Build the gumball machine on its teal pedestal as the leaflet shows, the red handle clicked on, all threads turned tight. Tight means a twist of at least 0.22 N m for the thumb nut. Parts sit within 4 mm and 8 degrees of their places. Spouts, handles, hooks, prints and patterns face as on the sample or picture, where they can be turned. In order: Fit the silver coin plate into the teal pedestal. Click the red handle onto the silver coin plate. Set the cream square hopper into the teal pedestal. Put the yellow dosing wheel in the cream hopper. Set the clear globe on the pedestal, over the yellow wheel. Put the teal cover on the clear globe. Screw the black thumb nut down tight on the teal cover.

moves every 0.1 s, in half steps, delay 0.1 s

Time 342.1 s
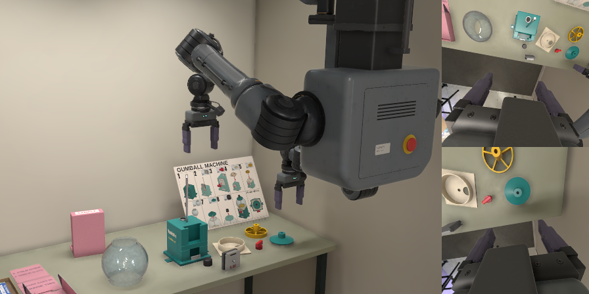C513 R567674745500600500583500555094e611627666 L485607689500600500583500555094e485522616

hold
R500494500 L500494500
R500480500e500482500 L500480500e500482500
R500464500e500464500 L500464500e500464500
R499456503e500456500 L499456503e500456500
R500462500e500458500 L500462500e500460500
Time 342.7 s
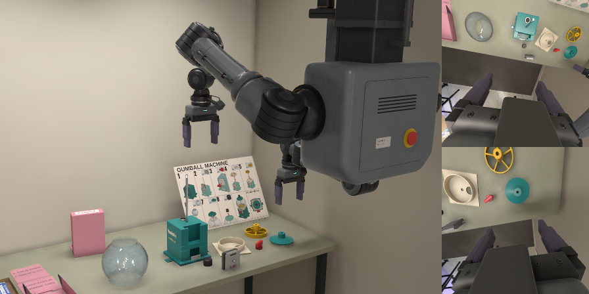C513 R567668745500600500583500555094e611623666 L485601689500600500583500555094e485517615

R500474500e500468500 L500474500e498472501
Le498490501
hold
hold
hold
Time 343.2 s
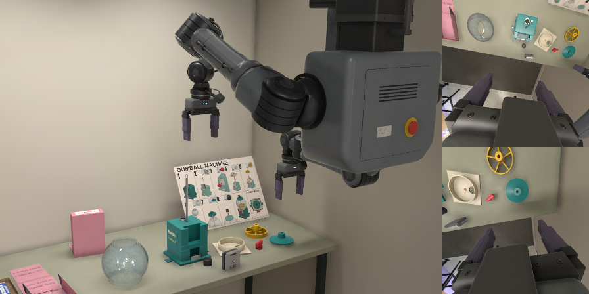C513 R567664745500600500583500555094e611616666 L485597689500600500583500555094e485512616

hold
B500501502
B500503510
R499500498 B499508523
B499513538
B499517550
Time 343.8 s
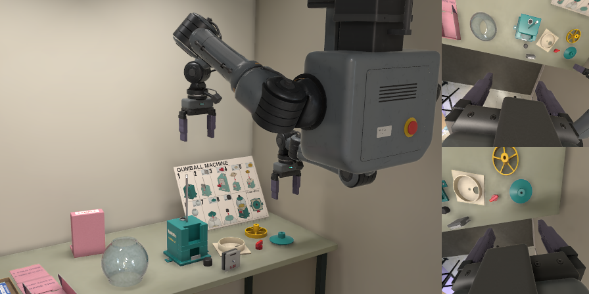C513 R561664743500600500581500558094e607616666 L480597685500600500581500558094e483511611

B498521560
B497523567
B497524571
B497524571
B497524568
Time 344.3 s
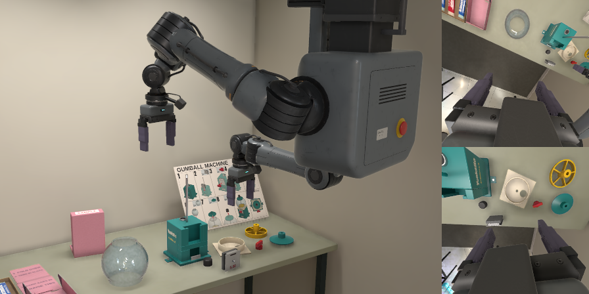C513 R515664724500600500566500575094e579616660 L450597649500600500566500575094e470511578

B498522562
B498518554
B499514543
B499510529
B500505514
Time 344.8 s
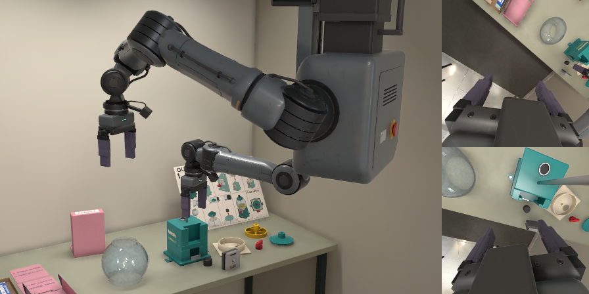C513 R477664695500600500547500588094e553616648 L430597608500600500547500588094e466511543

hold
hold
hold
hold
hold
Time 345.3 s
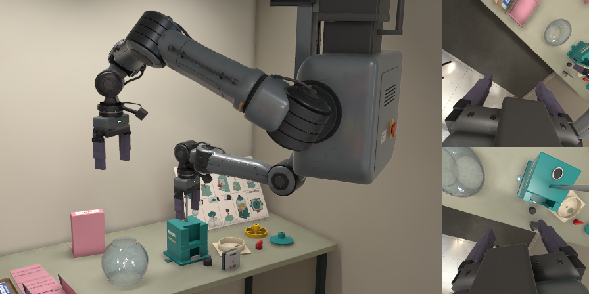C513 R473664692500600500545500589094e551616646 L429597604500600500545500589094e466511540

hold
R504500503
R508500507
R524504517501502502500
R543510528504504503500
R565524533504508504500
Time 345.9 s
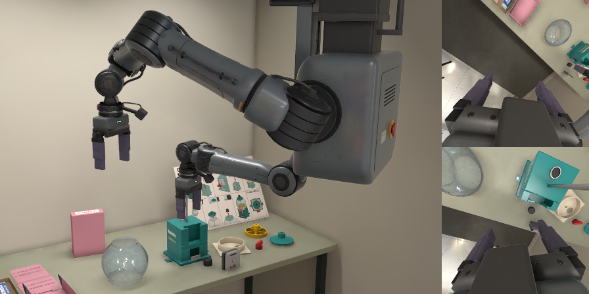C513 R475664694499600500546500589094e552618646 L429596604500600500545500589094e466511540

R580536532505510506500
R587548522509514509500
R588554510512520512500
R584560499513524513500
R577562493513526518500
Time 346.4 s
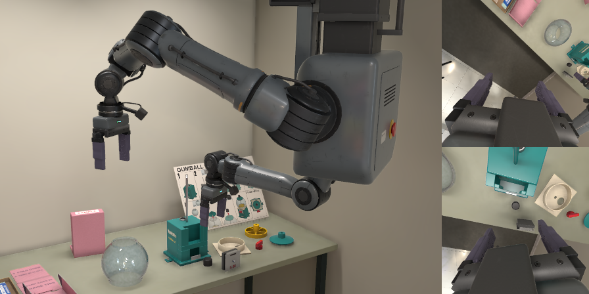C513 R497675700493599508556497583094e571627639 L429596604500600500545500589094e466511540

R564564489514526520500
R552562483513524518500
R537554484510520515500
R522542487508516512500
R509526491505508506500
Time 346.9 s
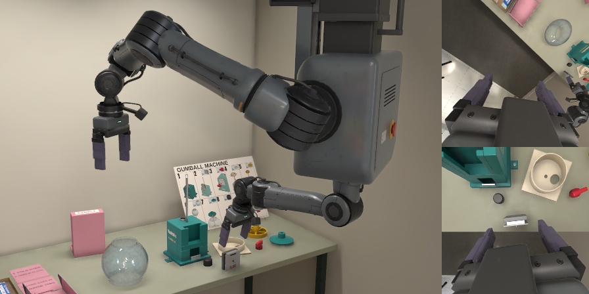C513 R513691697480595523574499567094e589632622 L429597604500600500545500589094e466511540

R504514496502502504500
hold
R500502500
hold
hold
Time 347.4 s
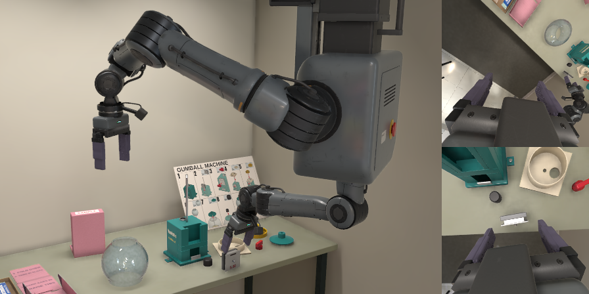C513 R515695696478594526576500565094e591632619 L429597604500600500545500589094e466511540

hold
R500502500500500500490
R498506501
R495514503
R493522504
R492526506500502500500
R494526505
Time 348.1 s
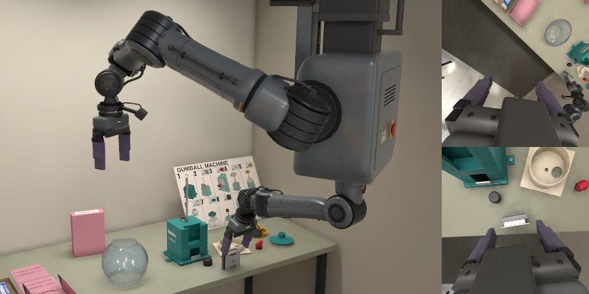C513 R514698696478594526576500565084e590632619 L429597604500600500545500589094e466511540

R496518504
R498508501
R498502501
hold
hold
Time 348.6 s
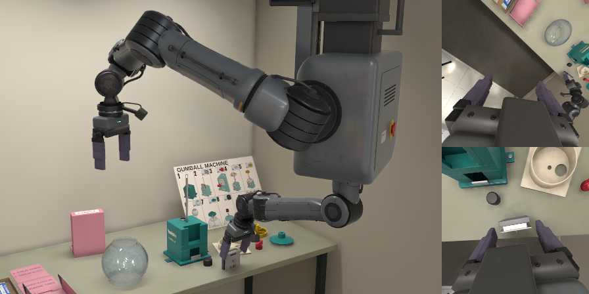C513 R513702697478594526577500564084e588632621 L429597604500600500545500589094e466511540

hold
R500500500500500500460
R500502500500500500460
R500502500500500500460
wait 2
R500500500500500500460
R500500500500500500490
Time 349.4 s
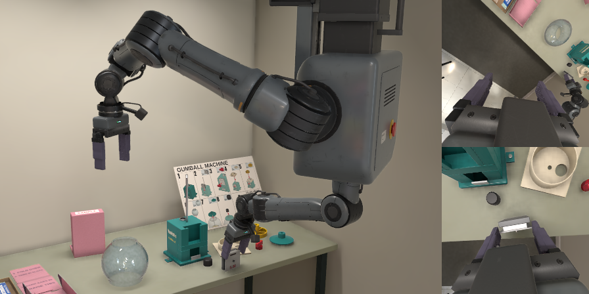C513 R513703697478594526577500564068e588632621 L429597604500600500545500589094e466511540

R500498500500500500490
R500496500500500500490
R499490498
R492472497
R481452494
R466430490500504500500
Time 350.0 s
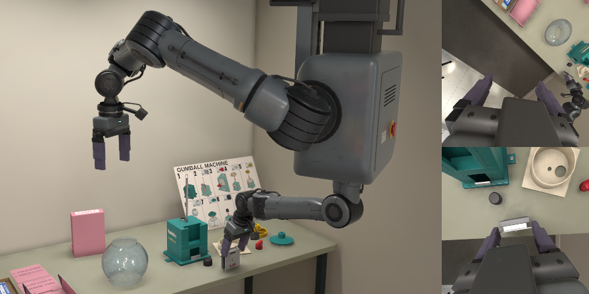C513 R512699696478594526577500564069e588632621 L429597604500600500545500589094e466511540

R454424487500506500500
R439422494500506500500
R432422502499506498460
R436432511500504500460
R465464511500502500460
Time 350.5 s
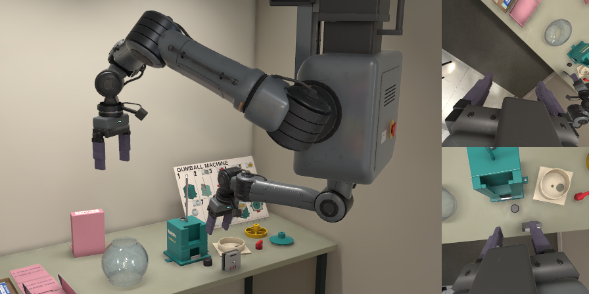C513 R496677696480594528580500560058e584631631 L429597604500600500545500589094e466511540

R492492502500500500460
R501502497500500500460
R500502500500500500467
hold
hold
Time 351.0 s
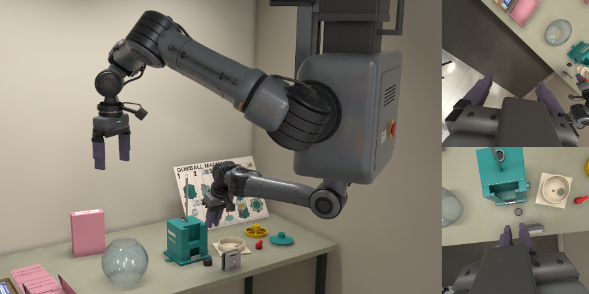C513 R494675697480594528580500559014e581630635 L429596604500600500545500589094e466511540

hold
R504502500500500500540
R513506498500500500540
R530520494500502500540
R549538491500502500540
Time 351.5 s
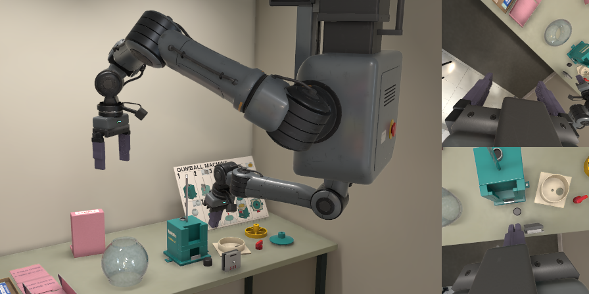C513 R496676696480594528581500559009e582630634 L429596604500600500545500589094e466511540

R563556491500502500540
R567568491500502500540
R559568493500502500539
R545558496
R526536498
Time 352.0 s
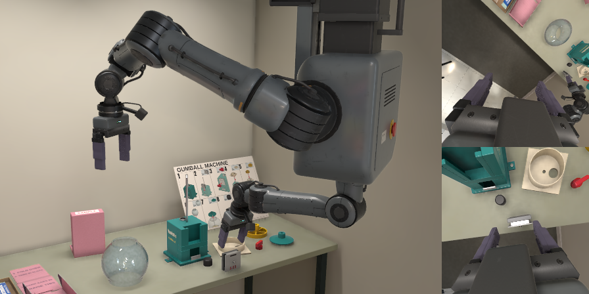C513 R512692694481594528582500558081e591632622 L429597604500600500545500589094e466511540

R511516499
R503506501
R500502500
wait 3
R500502500
R498506501
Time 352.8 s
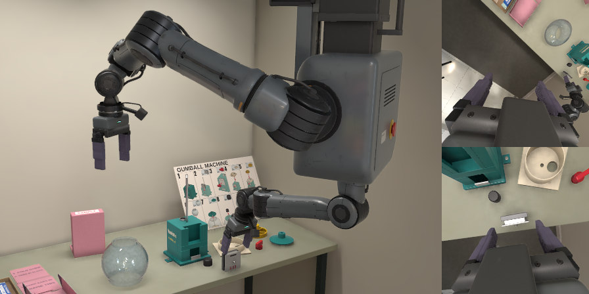C513 R514696694480594528582500558084e592632620 L429597604500600500545500589094e466511540

R497514504
R495522507
R495526507
R494522505
R497516504
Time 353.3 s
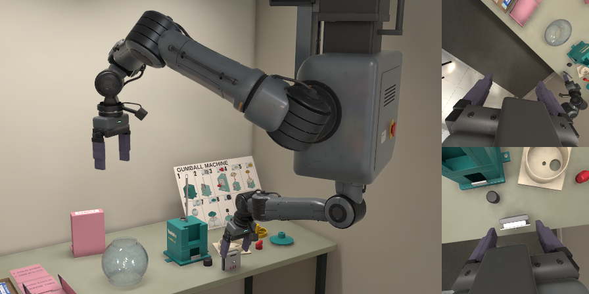C513 R513701695481594528582500558084e590632620 L429597604500600500545500589094e466511540

R499508503
hold
R500500500
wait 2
R500500500500500500460
R500502500500500500460
R500502500500500500460
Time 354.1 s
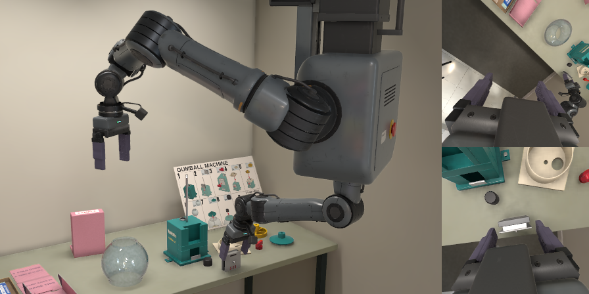C513 R513703695480594528582500558084e589632621 L429597604500600500545500589094e466511540

hold
R500500500500500500460
R500500500500500500490
R500500500500500500490
R500500500500500500490
R500496500
R497490499
R491472495
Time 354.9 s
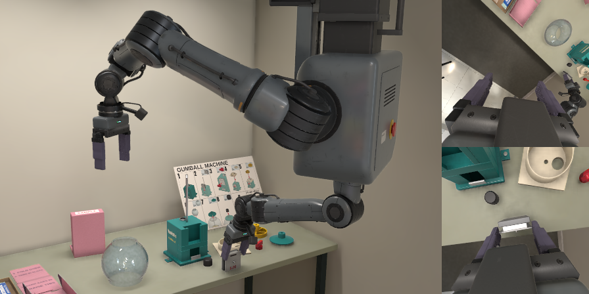C513 R513703695481594528582500558068e589632621 L429597604500600500545500589094e466511540

R481450494
R465430493
R449418492501502502500
R435414499
R428416509
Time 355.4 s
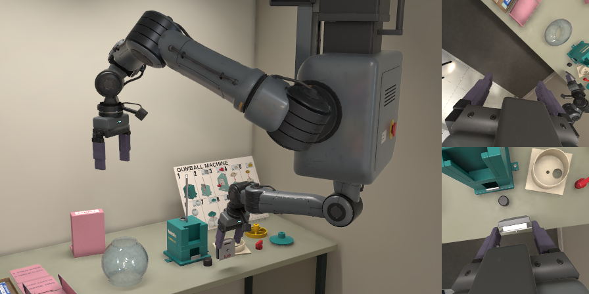C513 R506689693481594528582500557068e589632625 L429597604500600500545500589094e466511540

R424420522500502500500
R425426533
R429438546
R439452557501502502500
R454474556
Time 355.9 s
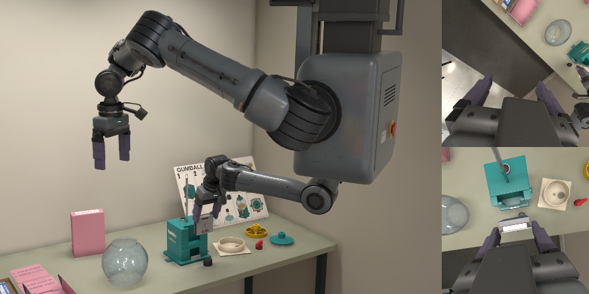C513 R486669700481594528583500556068e573627641 L429597604500600500545500589094e466511540

R468492549
R484500530
R495502513
R500500504
hold
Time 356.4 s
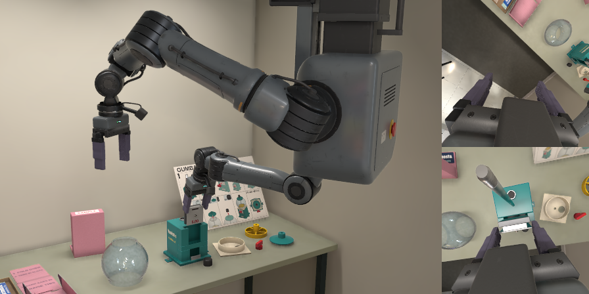C513 R479666711481594528583500555068e563623646 L429597604500600500545500589094e466511540

hold
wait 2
R500500500
R499502503
R499508503
R498510501
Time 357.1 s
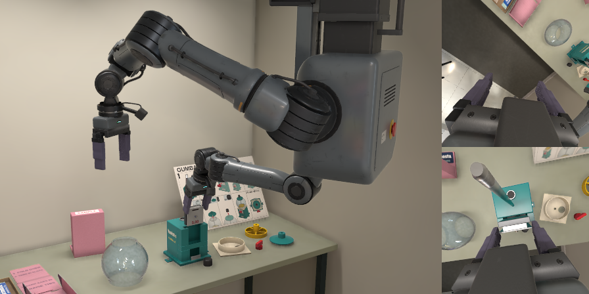C513 R479667711481594528583500555068e563623645 L429597604500600500545500589094e466511540

R497512499
R500512500
R500506500502500499500
R499502503
hold
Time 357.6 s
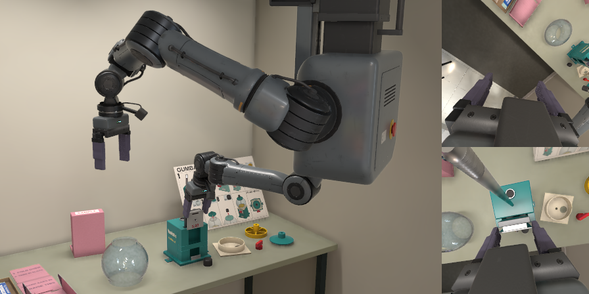C513 R479671711481594529583500555068e562623645 L429597604500600500545500589094e466511540

hold
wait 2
R498500501
R498504501
R498516501
R499526503
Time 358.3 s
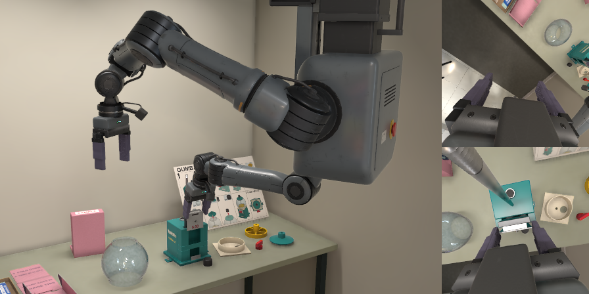C513 R479672711482594529583499555068e562623645 L429597604500600500545500589094e466511540

R499530503
R499532503
R499528503
R499520503
R499510503
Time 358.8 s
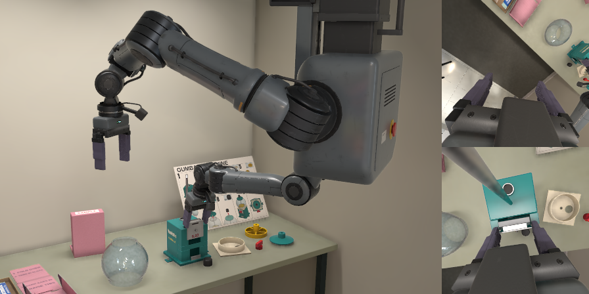C513 R479681711482594529583500555068e561623643 L429597604500600500545500589094e466511540

R499502503
hold
hold
R497500504500500500511
R497502504
hold
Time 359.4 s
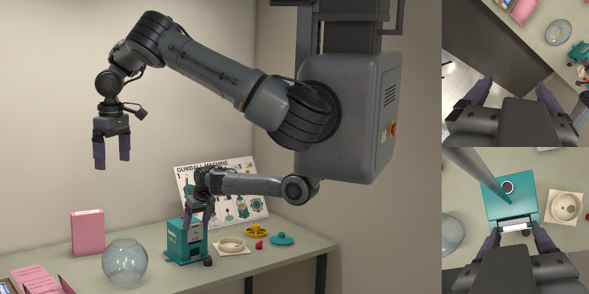C513 R479683711482594528583500555068e560623643 L429597604500600500545500589094e466511540

hold
R500496500
R506494495
R515482495500504500500
R527472500497512499500
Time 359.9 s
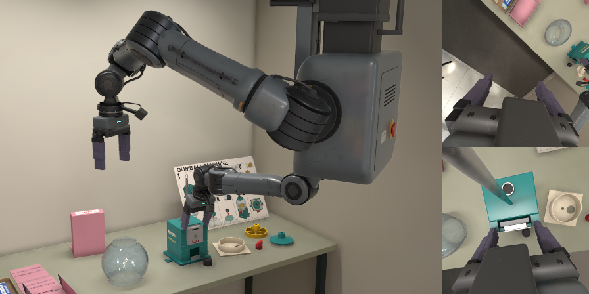C513 R479682711481594529583500555079e561623643 L429597604500600500545500589094e466511540

R549470509497524499500
R574474519496534497500
R597492534496546497500
R606510548496554497500
R609528553499556498500
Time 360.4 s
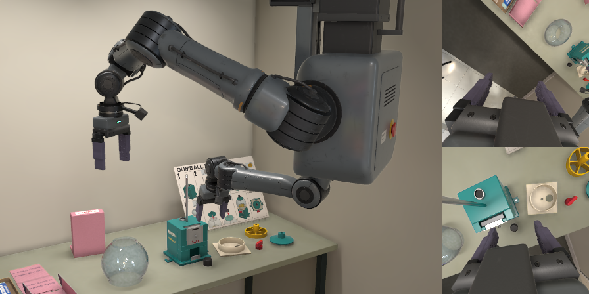C513 R495675715490595530595500531079e571625645 L429597604500600500545500589094e466512540

R606542557501558497500
R602554557503558496500
R594560559505556497500
R583570555506554499500
R570572548508548498500
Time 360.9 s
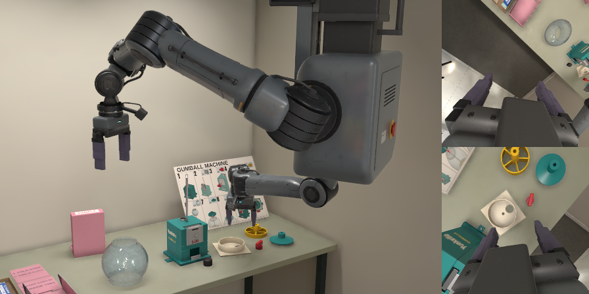C513 R524688730509595531597498477079e576626648 L429597604500600500545500589094e466511540

R551564535508538498500
R530550525506526499500
R514530515503514501500
R505512506
R501504502
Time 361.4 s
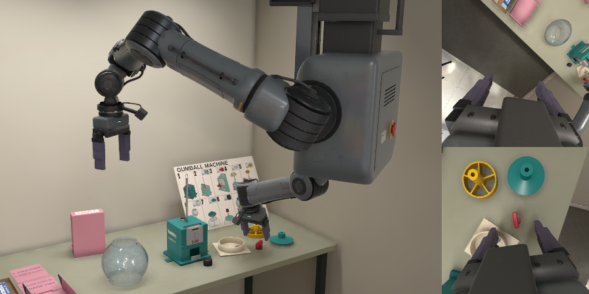C513 R537703739520593531585500447079e569622652 L429597604500600500545500589094e466511540

R500502500502500499500
hold
R500500500500500500500
hold
hold
R500502500500500500460
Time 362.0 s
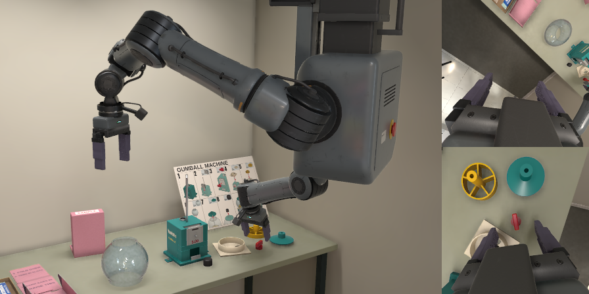C513 R537703739520593532585500447079e569622652 L429597604500600500545500589094e466511540

R501506502500500500460
R504518504500500500460
R506526508
R506530508
R506528508500500500460
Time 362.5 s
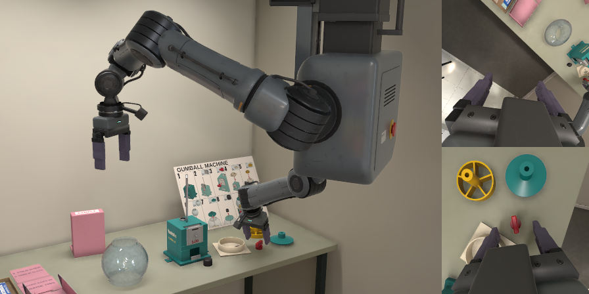C513 R538708741520593532585500447065e567621654 L429597604500600500545500589094e466511540

R504520504500500500470
R502508504
R501502502
hold
hold
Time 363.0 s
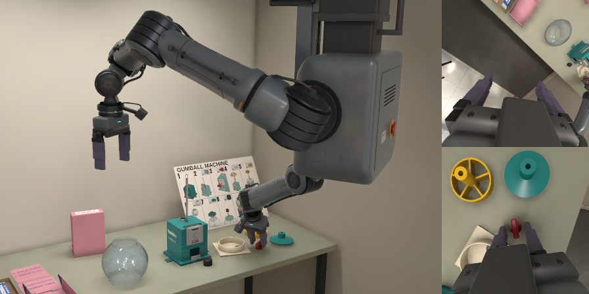C513 R539712742520593532585500447039e566619656 L429597604500600500545500589094e466511540

hold
hold
hold
R500502500500500500472
hold
hold
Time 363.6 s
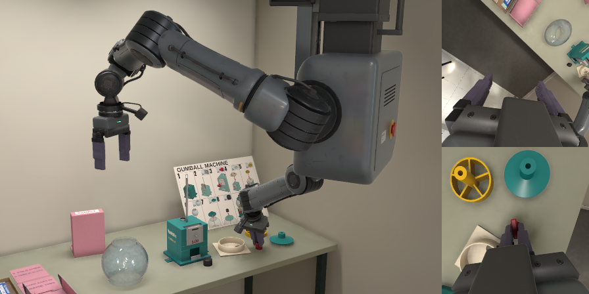C513 R539712742520593532585500447011e566619656 L429597604500600500545500589094e466511540

R501500502
hold
hold
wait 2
R499498498
R499494498
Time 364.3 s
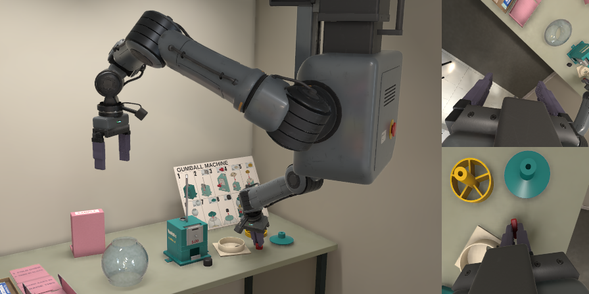C513 R539712742520593532585500447011e566619657 L429597604500600500545500589094e466511540

R497486499500494500500
R497478499501486502500
R493468495500474504500
R488460490503460505500
R482460486504448504500
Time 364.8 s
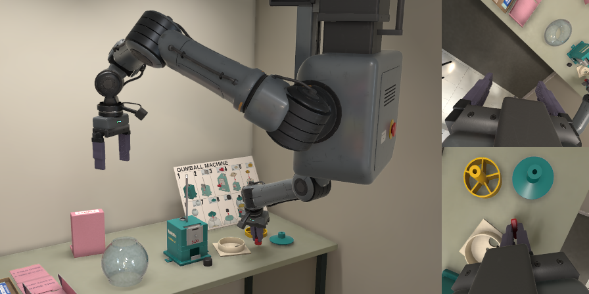C513 R538705741513593535592502460011e571623652 L429597604500600500545500589094e466511540

R477464480509442505500
R471468477512440505500
R469474473515440504500
R468478471519440502500
R466482468521440501500
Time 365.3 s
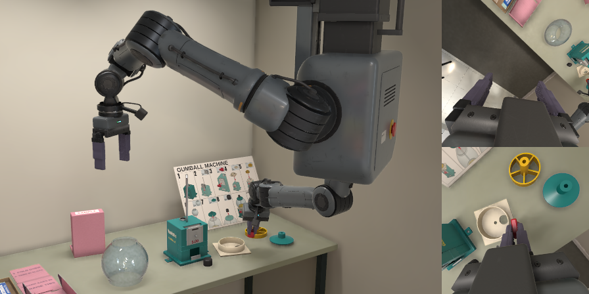C513 R530696735488588545599506516011e585630637 L429597604500600500545500589094e466511540

R463488467525442501500
R462490468527444500500
R463490467530444498500
R463490467535446498500
R463494465537450497500
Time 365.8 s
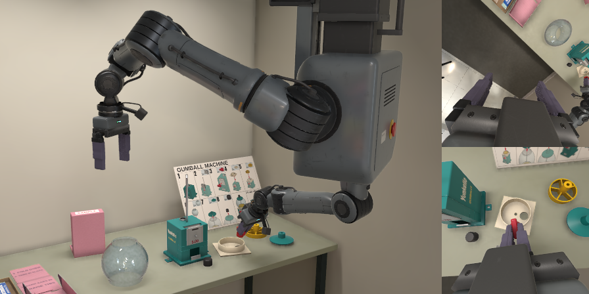C513 R520693726462576553576493565011e597631630 L429597604500600500545500589094e466511540

R463496465538452497500
R463494467543454497500
R463496467547456495500
R463498467548460494500
R463496467550464493500
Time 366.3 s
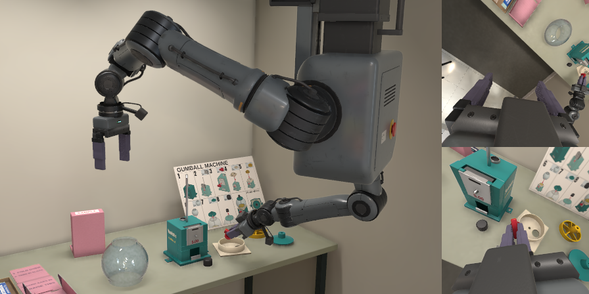C513 R510692716440556558540459582011e609630632 L429597604500600500545500589094e466511540

R463496467552466492500
R463498469553468494500
R461498470555472495500
R461498470557474494500
R461500470558478491500
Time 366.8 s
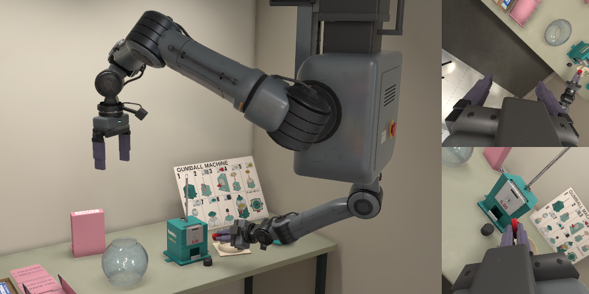C513 R499691708426530560513419558011e608629635 L429597604500600500545500589094e466511540

R461500475559482493500
R459500480555486495500
R460500486551490495500
R466500494540494496500
R473500500528496497500
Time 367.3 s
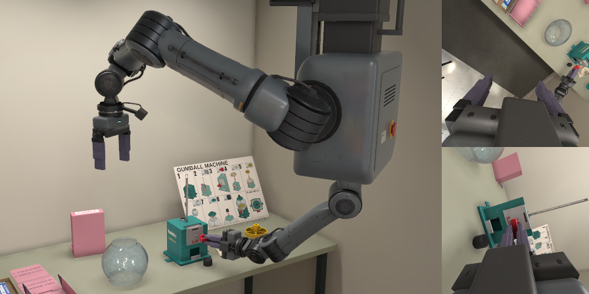C513 R488691703418505558501401511011e594630638 L429597604500600500545500589094e466511540

R483502502515498499500
R492502502506500499500
hold
hold
hold
hold
